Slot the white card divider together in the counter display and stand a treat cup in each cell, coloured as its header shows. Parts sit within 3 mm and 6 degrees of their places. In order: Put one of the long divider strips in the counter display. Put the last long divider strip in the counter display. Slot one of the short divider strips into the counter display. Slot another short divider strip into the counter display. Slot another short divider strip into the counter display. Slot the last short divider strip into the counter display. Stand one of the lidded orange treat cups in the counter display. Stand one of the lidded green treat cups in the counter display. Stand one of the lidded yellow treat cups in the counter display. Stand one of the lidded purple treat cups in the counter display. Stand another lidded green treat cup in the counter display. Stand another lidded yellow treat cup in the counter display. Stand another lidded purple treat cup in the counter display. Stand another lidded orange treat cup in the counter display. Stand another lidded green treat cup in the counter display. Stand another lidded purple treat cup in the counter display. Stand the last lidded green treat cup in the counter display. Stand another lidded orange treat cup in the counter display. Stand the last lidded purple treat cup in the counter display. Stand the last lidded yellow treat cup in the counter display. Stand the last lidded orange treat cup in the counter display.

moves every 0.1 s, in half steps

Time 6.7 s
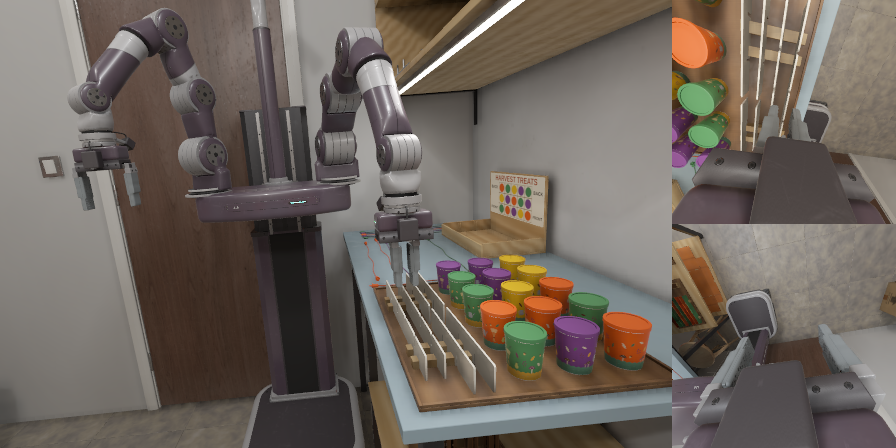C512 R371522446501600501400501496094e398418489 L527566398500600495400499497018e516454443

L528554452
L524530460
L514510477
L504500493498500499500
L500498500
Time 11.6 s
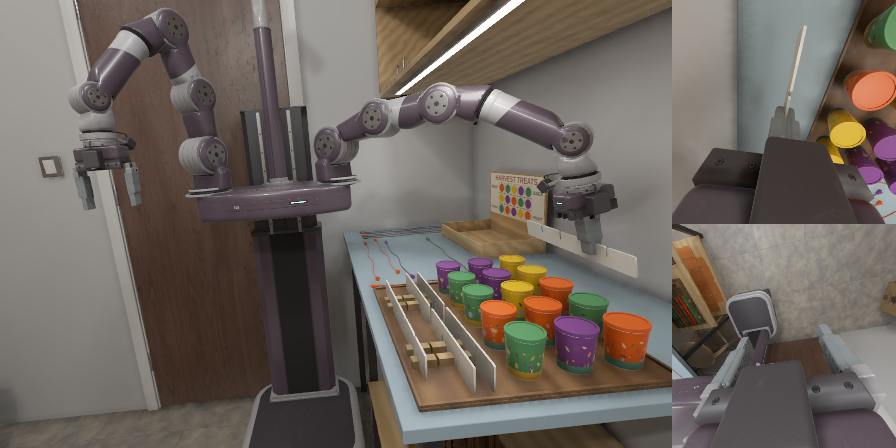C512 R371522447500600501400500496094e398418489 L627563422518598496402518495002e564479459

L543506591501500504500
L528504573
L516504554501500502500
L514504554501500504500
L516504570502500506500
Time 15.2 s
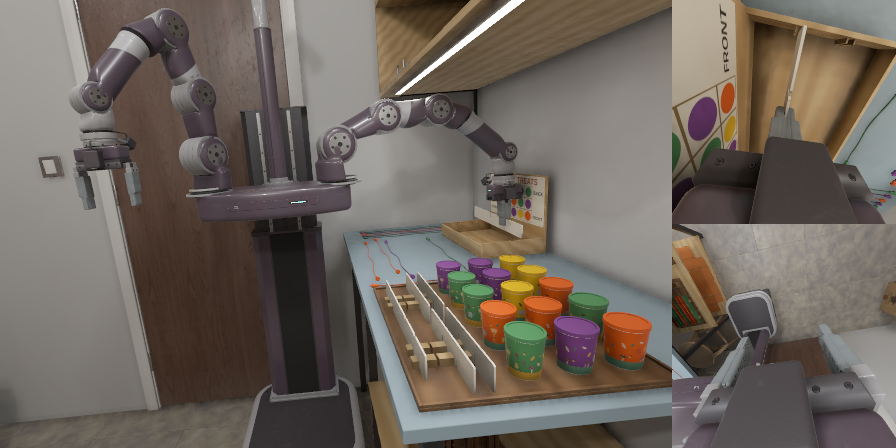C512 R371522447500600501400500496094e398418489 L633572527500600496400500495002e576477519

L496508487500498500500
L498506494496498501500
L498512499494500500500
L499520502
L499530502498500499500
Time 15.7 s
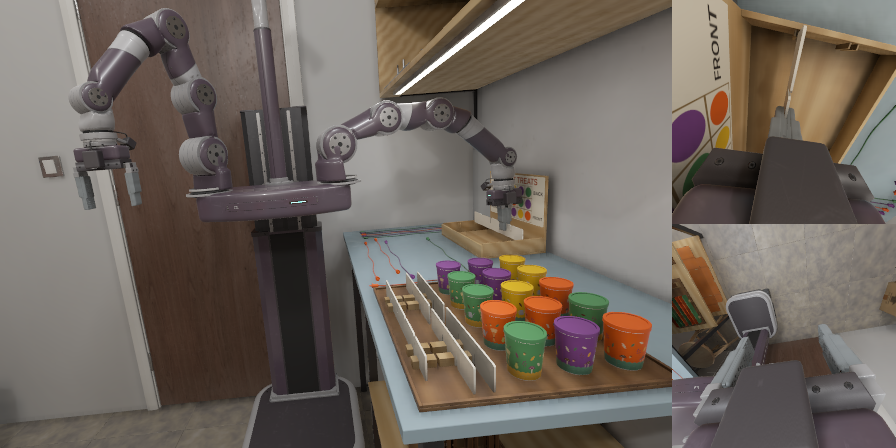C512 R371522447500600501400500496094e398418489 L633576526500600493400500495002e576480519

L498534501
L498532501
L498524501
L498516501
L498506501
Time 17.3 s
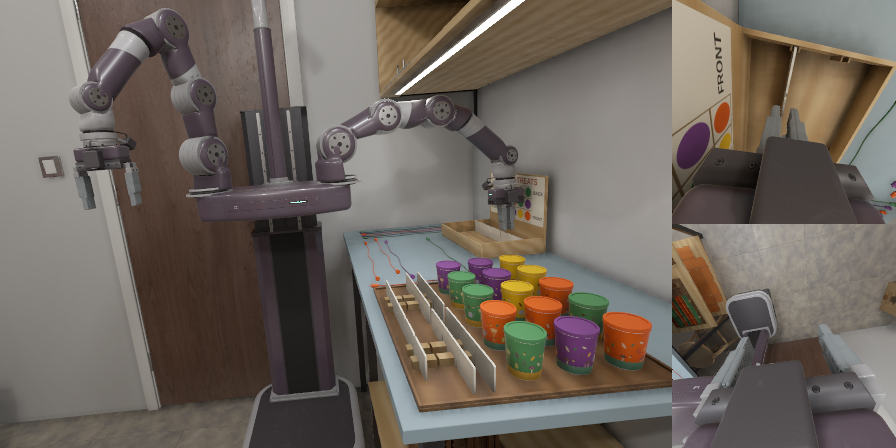C512 R371522447500600501400500496094e398418489 L633573520501600492400500495013e576478516

L505492394501502502500
L503496389500502500505
L503498389500502500500
L501496389
L499494390498502499500
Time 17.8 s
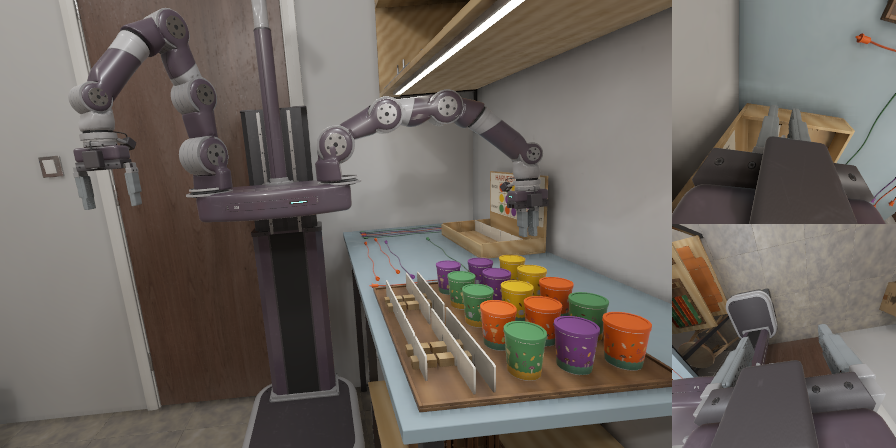C512 R371522447500600501400500496094e398418489 L635573494500600493400500496018e577477499

L497492390
L495492391499502496500
L493492398499502496500
L491492413499502496500
L490490422499502496500
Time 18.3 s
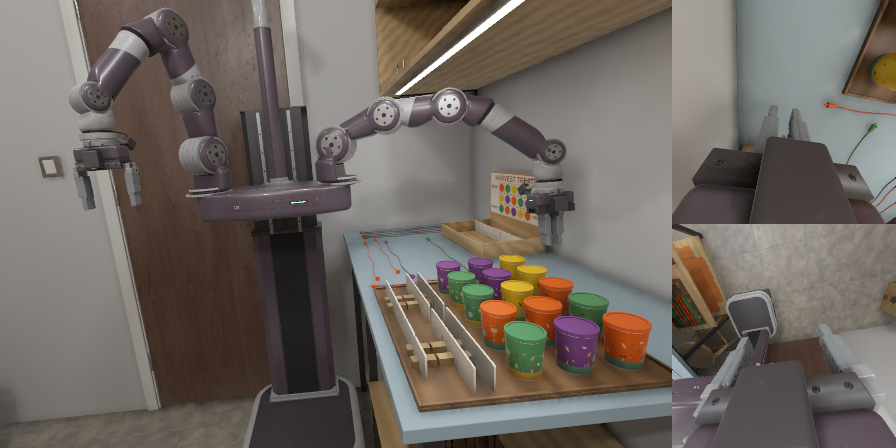C512 R371522447500600501400500496094e398418489 L634571464503600493400502498018e575479484

L488490422498502494500
L484488415498502494500
L476488405498502494500
L471488400500502494500
L468488405500502494500
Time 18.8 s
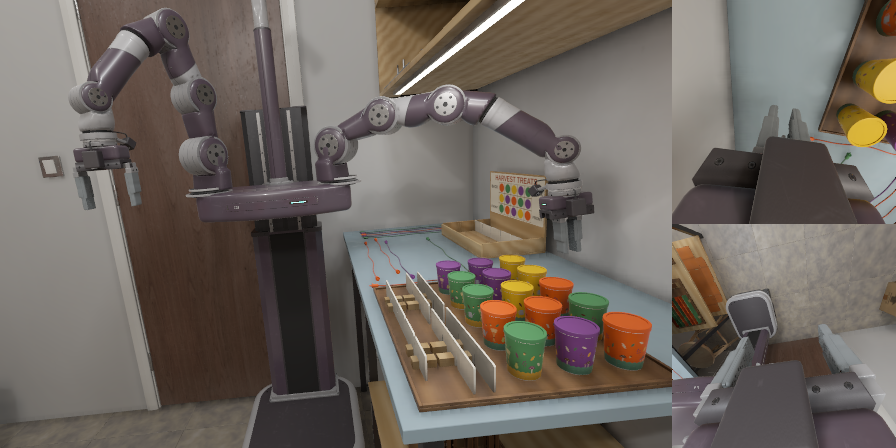C512 R371522447500600501400500496094e398418489 L629569440507599493400507500018e570479471

L466490418499502496500
L468492434499502496500
L463492436
L449490425499502498500
L436490417
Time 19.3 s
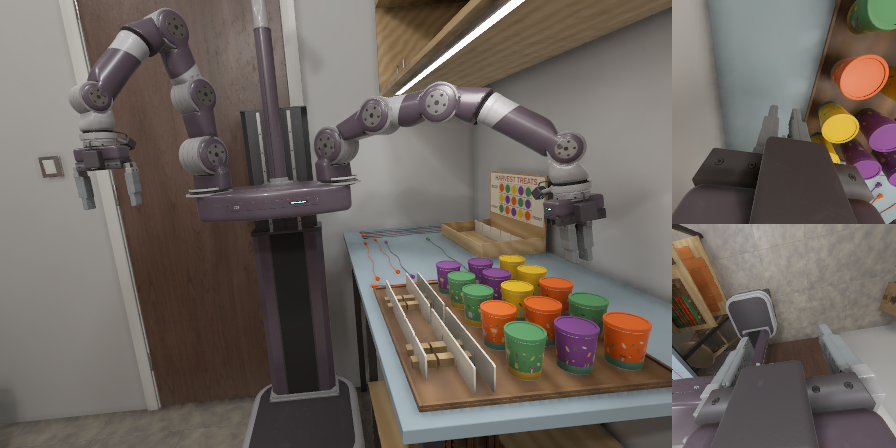C512 R371522447500600501400500496094e398418489 L619567419511599494401511501018e563479459

L426492418498504501500
L419494424
L415496431499502502500
L409498439499502504500
L405496445500502506500
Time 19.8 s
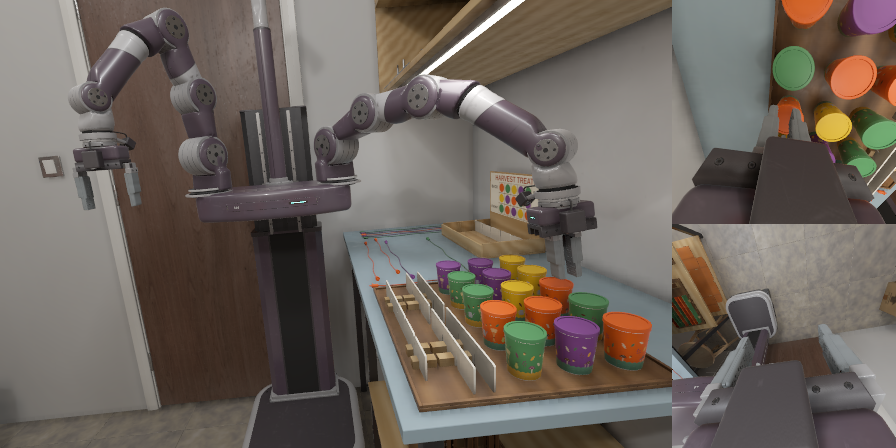C512 R371522447500600501400500496094e398418489 L597566399509599493401510503018e551476448

L399498453500502506500
L395498460500502506500
L391500469500504506500
L391498476498504509500
L389500485498502509500
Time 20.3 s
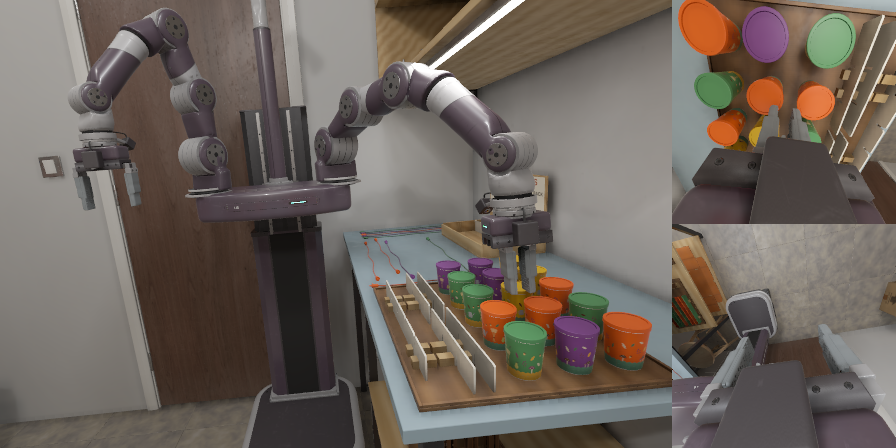C512 R371522447500600501400500496094e398418489 L569567388504600493400504506018e538470441

L389504491500502506500
Re499502498 L392508502500502506500e452470487
L396510516500502506500
L403514526499502504500
L410516535
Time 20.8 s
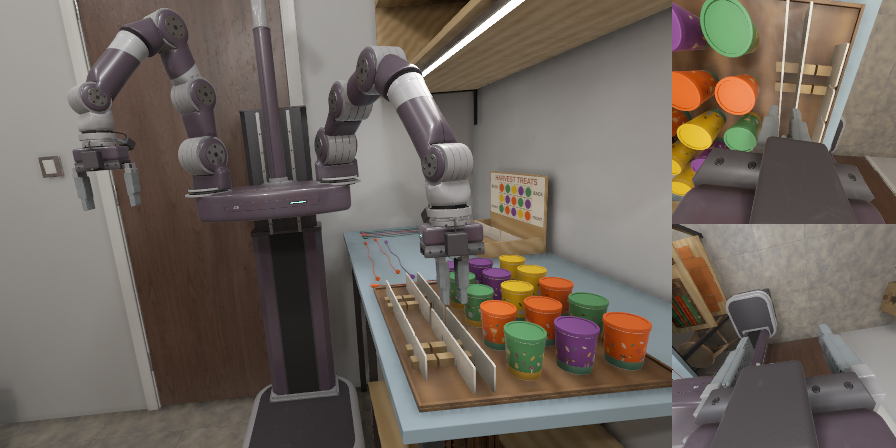C512 R371522447500600501400500496094e399418489 L544569389500600493400501507018e525462439

L421516538501502502500
L433516534501504502500
L453512526
hold
L497500505
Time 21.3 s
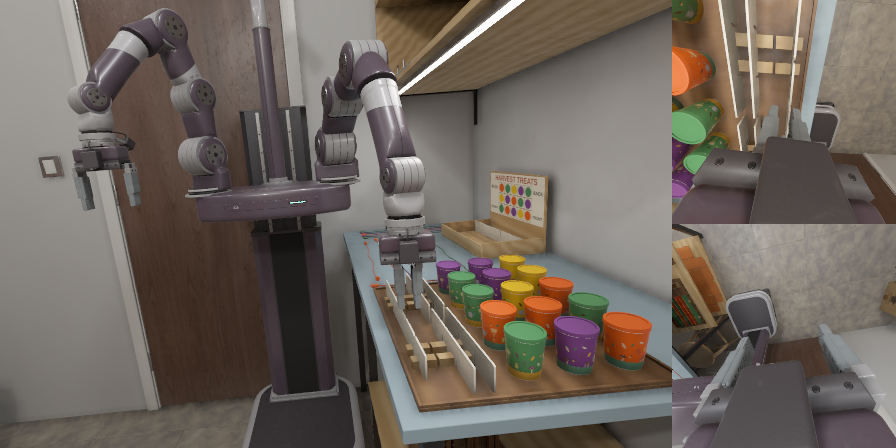C512 R371522447500600501400501496094e399418489 L526573397499600493400500509018e517459440

hold
L501498502
hold
B501499501
B506493507
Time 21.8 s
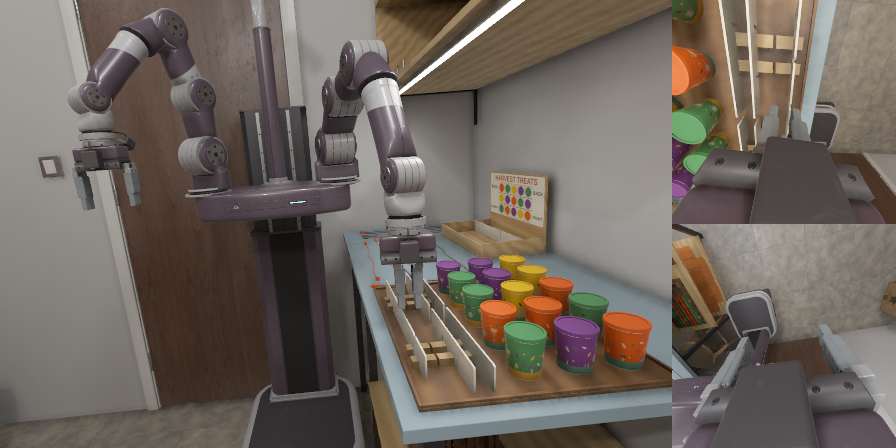C512 R371522446500600501400500496094e398418489 L527573397499600493400499509018e517459440

B516482518
B526472529
B532467534
B531468532
B523475524
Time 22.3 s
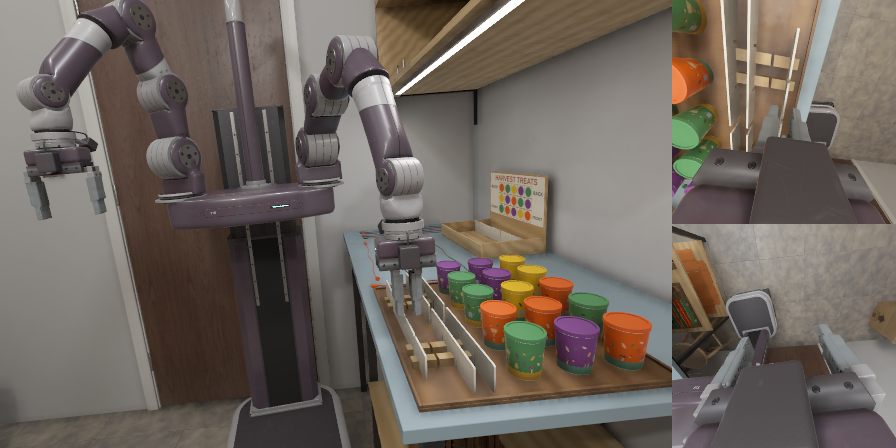C512 R364523422501600502401501485094e388418470 L524573389500600493400500498018e512459432

B511488513
hold
hold
hold
hold
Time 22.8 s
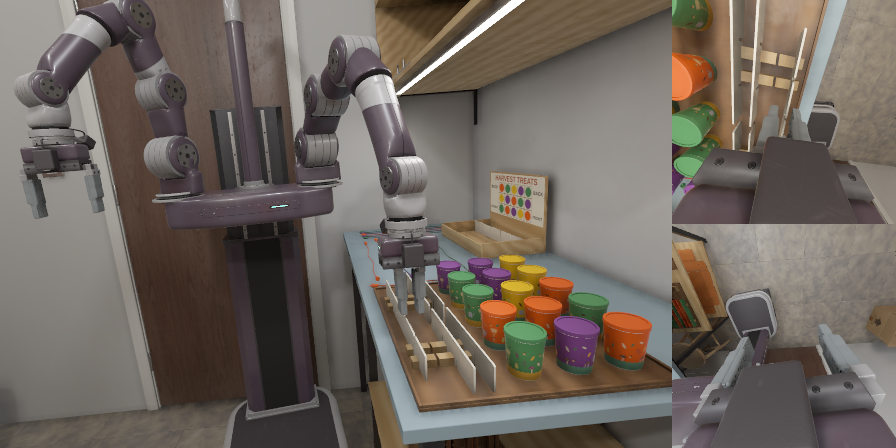C512 R365522421500600501401500484094e387418467 L526573391500600492400499497018e511459431

hold
hold
hold
hold
hold
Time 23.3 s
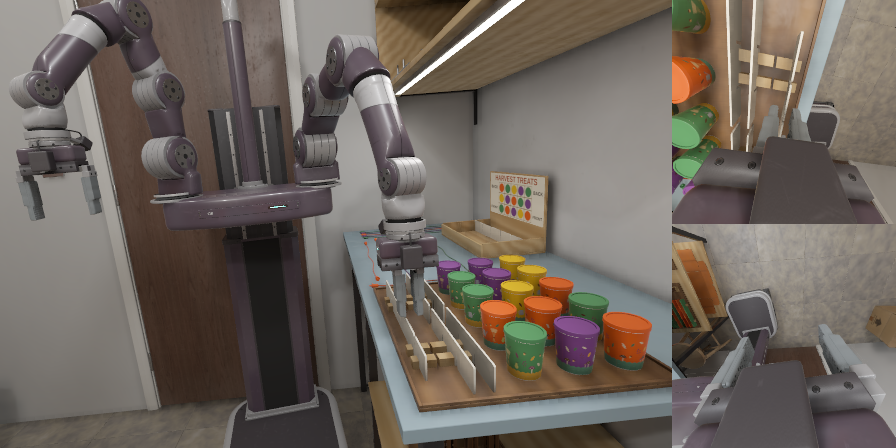C512 R364522420500600501401501484094e387418466 L525573390500600493400500497018e511459431

L496520499
L493542497
L494548501
L498538502500500500500
L501522504
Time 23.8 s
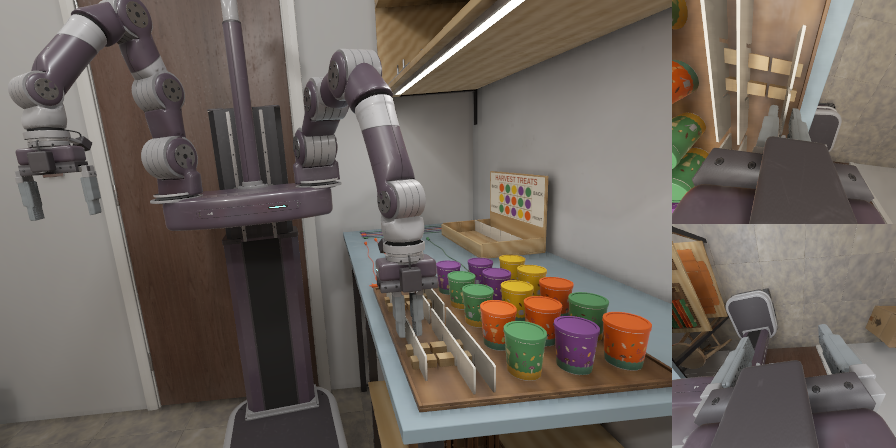C512 R364522420500600501401501484094e387418466 L524582389500600493400499497018e511466428

L500510502500500500482
hold
L498496502
L500498502
hold
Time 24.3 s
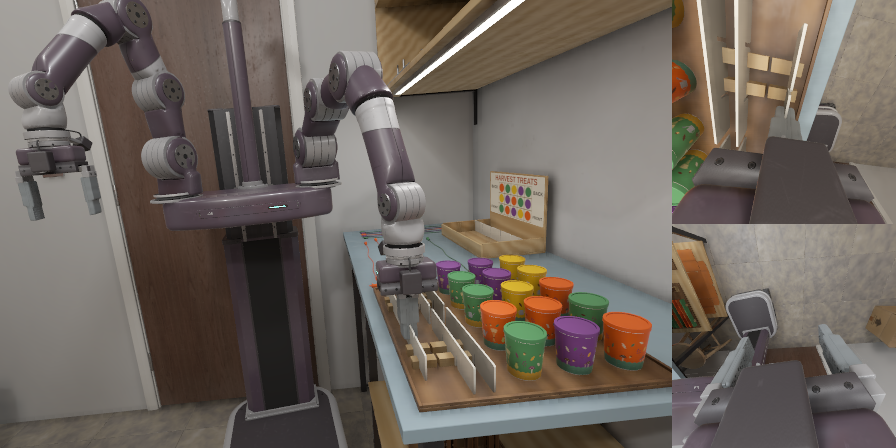C512 R364522420500600501401501484094e387418466 L524583389500600493400499497002e511467427

hold
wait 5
L501500504
hold
hold
hold
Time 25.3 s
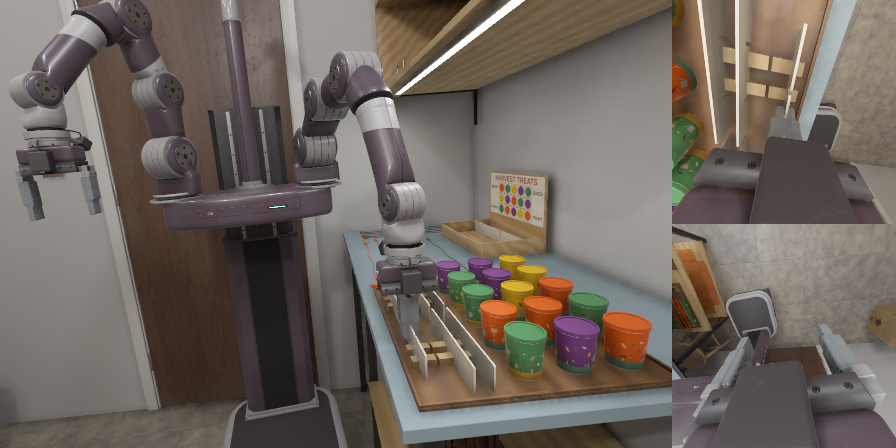C512 R364522420500600501401501484094e387418466 L524583390500600493400499497002e512467427

L500464502
L500428502
L504414499
L516422497
L543444491502500498500
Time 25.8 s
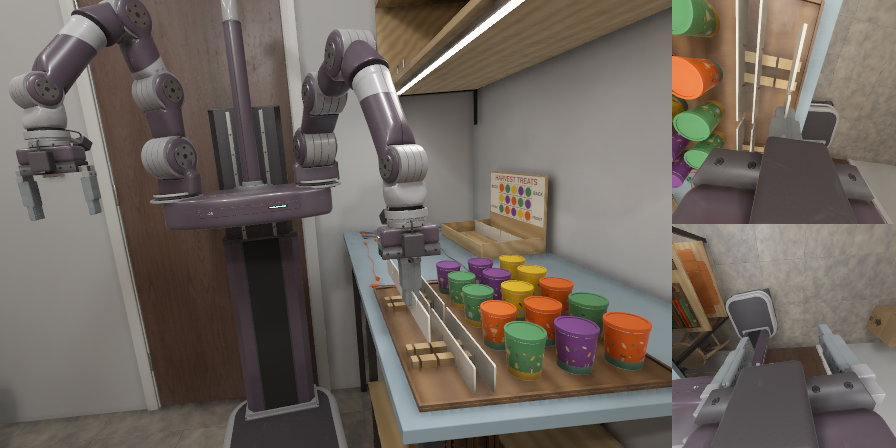C512 R364522420500600501401501484094e387418466 L526568389500600493400500497002e510456433

L572466484
L594480482501500496500
L605482483
L610484490501498494500
L611488500501498492500
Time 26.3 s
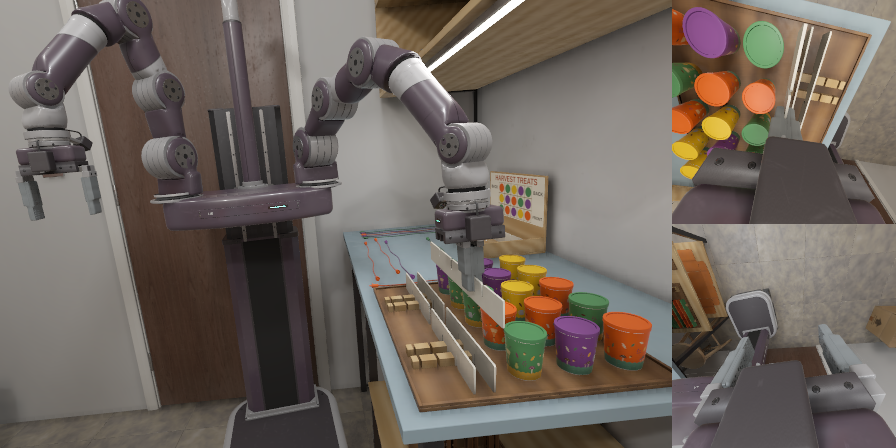C512 R364522420500600501401501484094e387418466 L553561385503600495400503497002e522460434

L611492512501498492500
L611494520500500490500
L608496529500500490500
L607498535500500490500
L604502542500500490500
